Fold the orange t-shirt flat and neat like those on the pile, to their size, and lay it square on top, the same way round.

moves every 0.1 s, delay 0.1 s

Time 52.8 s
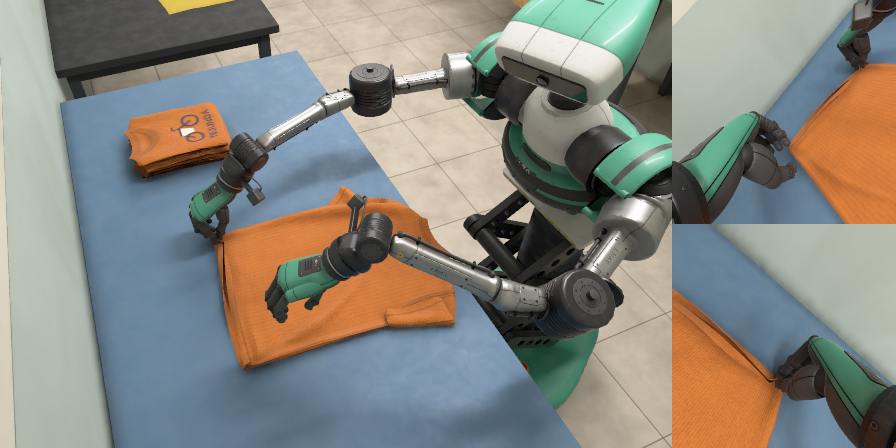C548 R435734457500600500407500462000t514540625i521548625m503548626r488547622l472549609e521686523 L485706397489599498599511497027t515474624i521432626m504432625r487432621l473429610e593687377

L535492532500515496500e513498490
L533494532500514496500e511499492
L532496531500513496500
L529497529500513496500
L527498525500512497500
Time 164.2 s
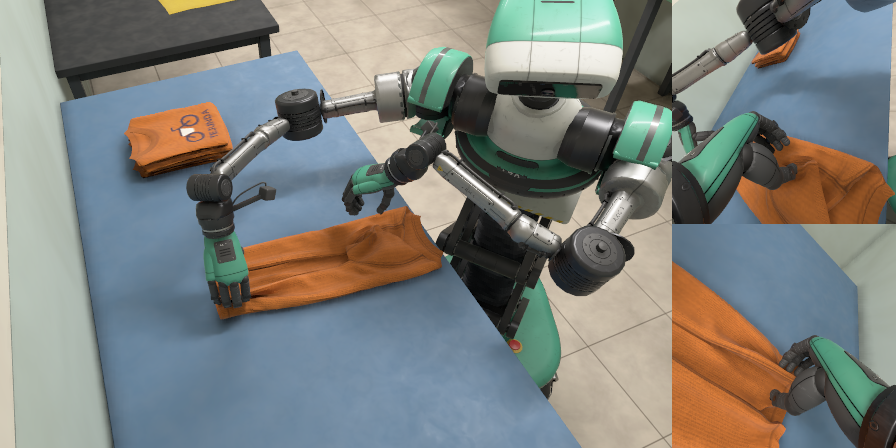C548 R452730421492598516530518406037t515521624i521573625m504573625r487573621l472575609e481691509 L519717464500600500592500460030t515476624i521431625m504431625r488431622l472429609e605689401

R496500510
R496500509
R498499506
R499499505
R499500503
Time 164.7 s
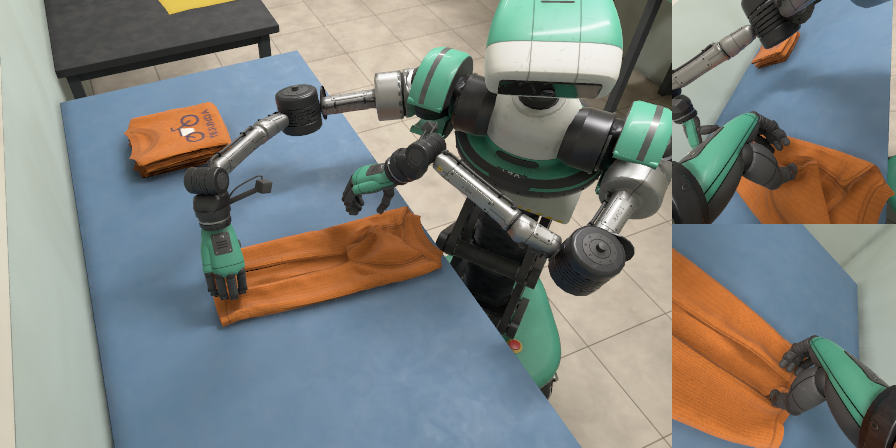C548 R450730426492598516530518406037t515521624i521573625m504573625r487573621l472575609e481691513 L519717464500600500592500460030t515476624i521431625m504431625r488431622l472429609e605689401

hold
hold
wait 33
R499496502500503500500r500499500l500499500 L498499494500499500500
R498493504499506499500t500504500i500496500m500496500r500496500l500496500 L495498486501497501500
R497490506498508499500 L492497480501496501500
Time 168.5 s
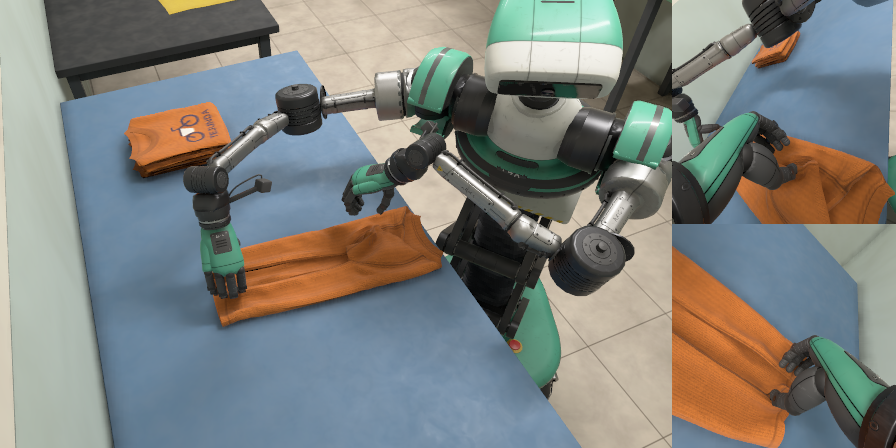C548 R450730427493598517529518406037t515521624i521573625m504573625r487573621l472575609e481691514 L519717463500600500592500460030t515476624i521431625m504431625r488431622l472429609e605689401

R497489508497510499500t499500500i500501500m500501500r500497500l500497500 L490496476501495501500
R496488509496512499500t500509499i500497500m500499500r500496500l500496500 L487496473501495500500
R496488510496513498500t500501500i500499500r500501500l501500500 L485496470501494501500
R495489511496514498500t501508499i500496500m500497500r500501500l500501500 L483496467501493501500
R494491511496515498500t500496500i501500500m500499500l500502500 L481497464501493501500e500496499
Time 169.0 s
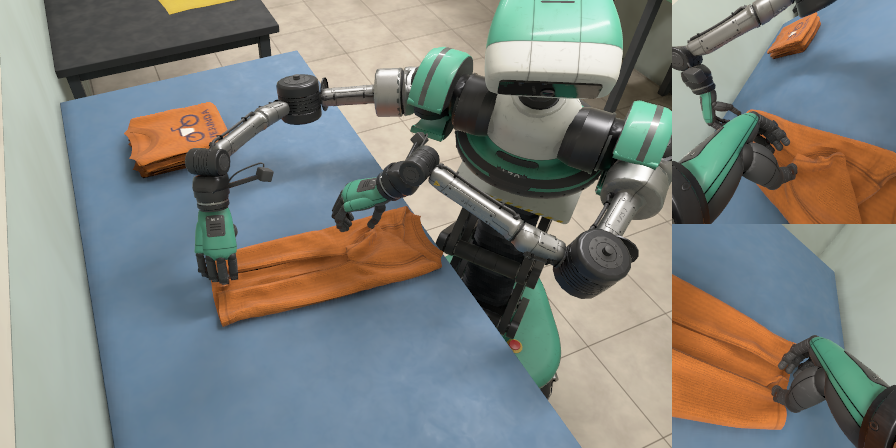C548 R448724431498599512510512401026t515528624i521569625m504570625r487568621l472569609e481689522 L512715451499600502595502469030t515476624i521431625m504431625r488431622l472429609e607689400

R494492512496516498500e502492521 L479499464501493501500
R493493512495517498500t499495501i500501500e503491522 L478500464501492501500
R493493511495517498500 L477499466501492502500
R494494511495516498500 L476499468501493502500e491493506
R494495510496515498500 L477500469501494501500e491485506
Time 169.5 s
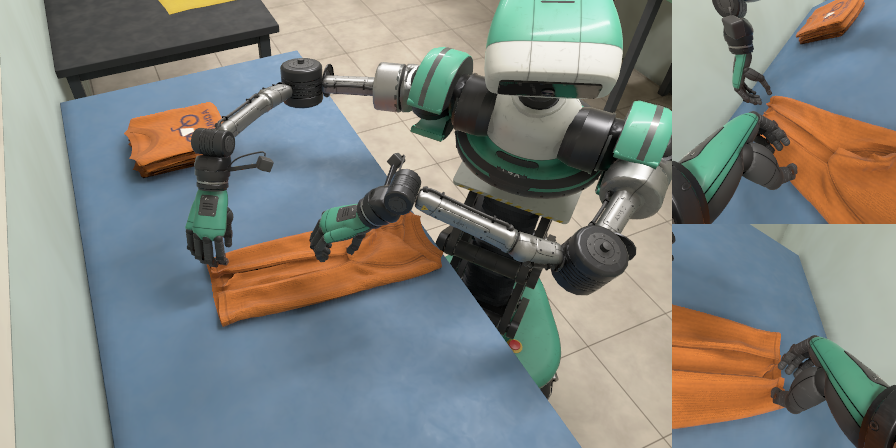C548 R445720436504600504481504402029t515524624i521569625m504569625r487569621l472571609e482686533 L501714432497600505598504482030t515476624i521431625m504431625r488431622l472429609e605687401

R494496510496514498500 L478500471501494501500e490480507
R494497509497512498500 L480499474501494502500e490482508
R495498508497510499500 L482499479500495502500e490487509
R496499506497509499500 L485499483500496501500e489489510
R497500504498507499500 L488500487500496501500e492491508
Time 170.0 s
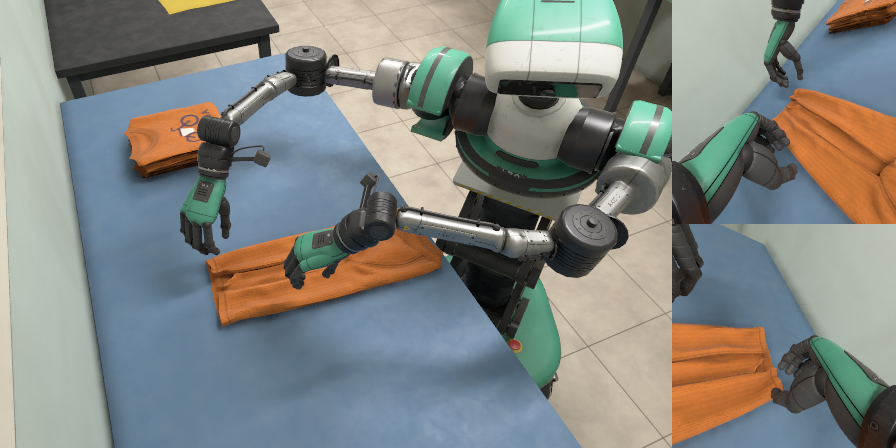C548 R442718441507600495458499409029t515524624i521569625m504569625r487569622l472571609e485683540 L489715418494600506600506492030t515476624i521431625m504431625r488431622l472429609e599679405

L493498492e495494505
Le498498502
R501499500
L500500501500500500500
hold
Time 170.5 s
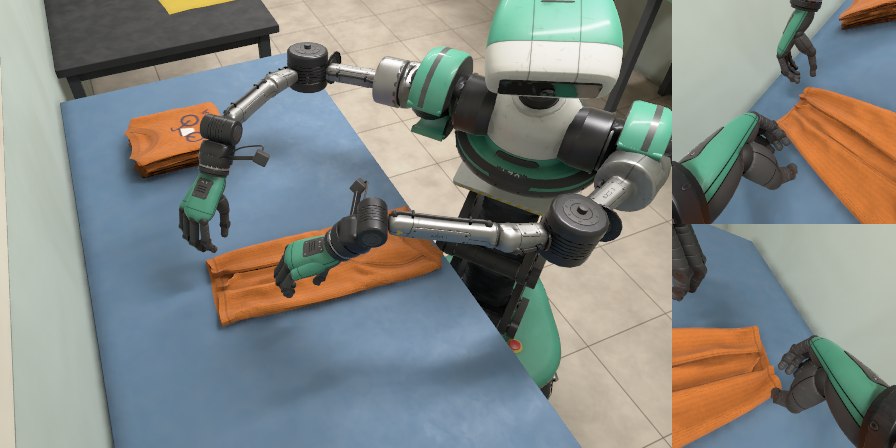C548 R441718442507599493453497412029t515524624i521569625m504569625r487569621l472571609e485682542 L486714414493600506600507496030t515476624i521431625m504431625r488431622l472429609e597677408

hold
hold
R501499499 L501499499
R501499498 L502499498 B500500498
R501500497 L503500497500499500500 B500501497
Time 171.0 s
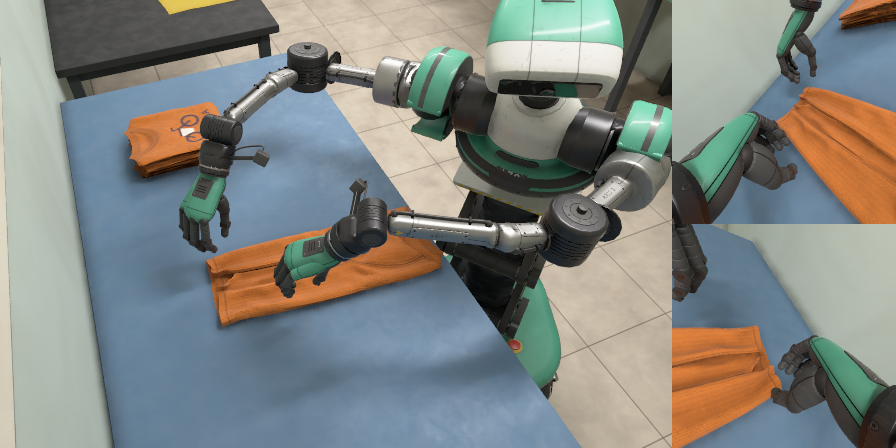C548 R442718442507599493453497412029t515524624i521569625m504569625r487569621l472571609e485683542 L486715414494600506600507496030t515476624i521431625m504431625r488431622l472429609e597677408

R502500495500499500500 L503500497 B500501495
R503499493 L503499496500499500500 B501501494
R503499492500498500500 L504499495500499500500 B501502492
R502500491 L505500494500498500500 B501502491
R503500490500498500500 L506500492500498500500 B500502490
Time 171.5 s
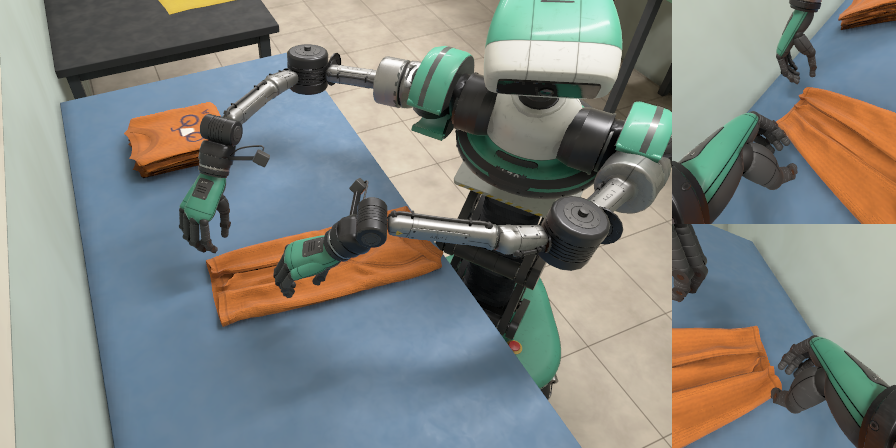C548 R441719442508599493453498412029t515524624i521569625m504569625r487569622l472571609e485683541 L485715414494600506600507495030t515476624i521431625m504431625r488431622l472429609e597677406

R504499489500498500500 L506499492500498500500 B501502489
R505500488500497500500 L507499492500497500500 B501503488
R505499486500497500500 L508500491500497500500 B501503486
R505500484500497500500 L508500489500497500500 B501503485
R506499484500497501500 L509500489500497500500 B501503484
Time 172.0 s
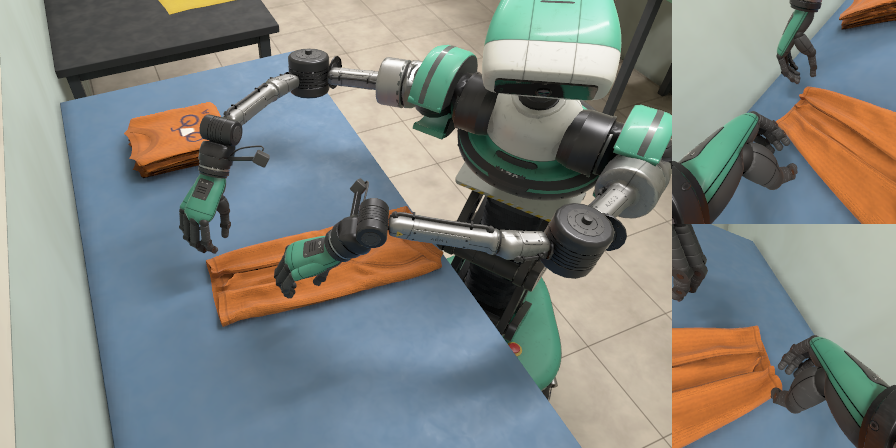C548 R441718442508599493453498412029t515524624i521569625m504569625r487569621l472571609e486685541 L486715414493600506600507496030t515476624i521431625m504431625r488431622l472429609e597677402

R506500483500497501500 L509500489500497500500 B501504483
R506499481500496500500 L510500488500496500500 B501504482
R507499480499496500500 L511499486500496500500e510495491 B502504481
R508499479499496500500 L511499486500496500500 B502504480
R507500479500496500500 L511499486500496500500 B502504479
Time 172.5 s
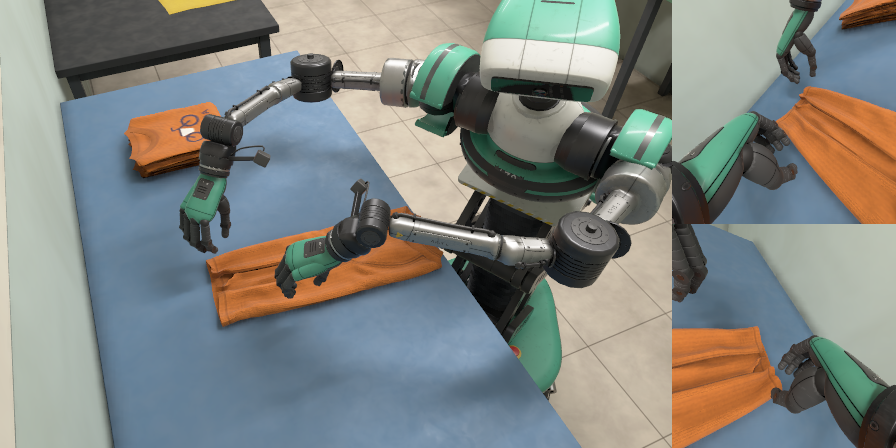C548 R442718441507599493453497412029t515524624i521569625m504569625r487569621l472571609e487688539 L486714414493600506600507496030t515476624i521431625m504431625r488431622l472429609e597676397

R507500478500496500500 L512500485500496499500 B501504478
R508500478500496500500 L512499484500496500500 B501505478
R508499477500495500500 L512499485500495500500 B502505477
R509499476500495500500 L513500484500495500500 B502505477
R508500475500495500500e496499481 L513500483500495500500 B502505476
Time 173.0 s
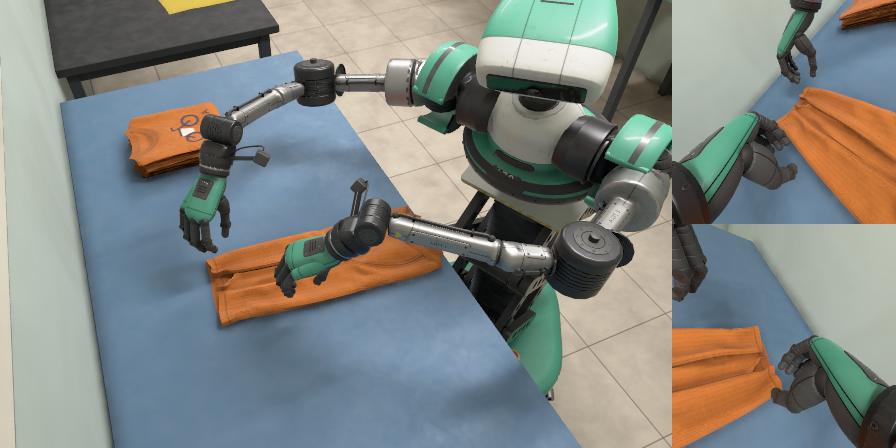C548 R442718442508599493453497412029t515524624i521569625m504569625r487569621l472571609e489690538 L486714414493600506600507496030t515476624i521431625m504431625r488431622l472429609e596675391

R508501475500495500500 L513500483500495500500e514496489 B502505475
R509499475500495501500 L514499483500495500500 B502505475
R510499475500495500500 L513499483500495500500 B502505475
R510499474500495500500 L514500482500495499500 B502505475
R509499474499495500500 L514499482500495499500 B502506474
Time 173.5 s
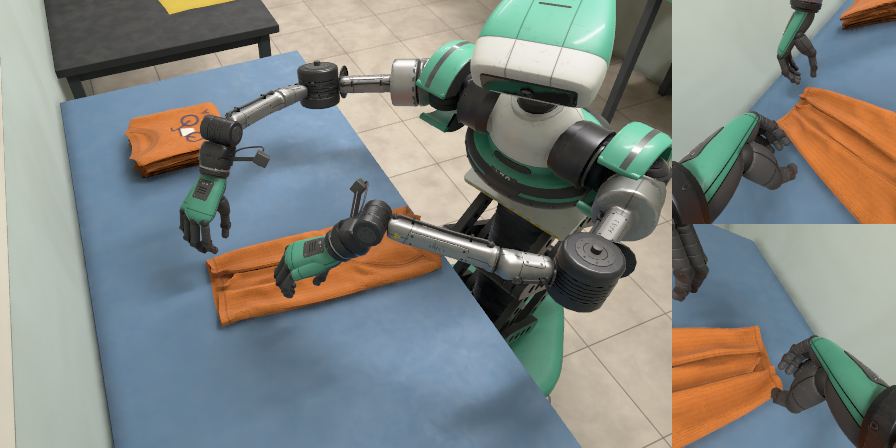C548 R442718442508599494453498412029t515524624i521569625m504569625r487569621l472571609e492690536 L486715414493600506600507496030t515476624i521431625m504431625r488431622l472429609e595674384

R509500474499495500500 L514499482500495500500 B502506474
R509499474500495500500 L514499483500495500500 B502505474
R509499474500495501500 L514500483500495500500e515497491 B502505475
R509500475500495501500 L513500483500495500500e515496491 B502505475
R509500475500495500500 L514499482500495500500 B502505475
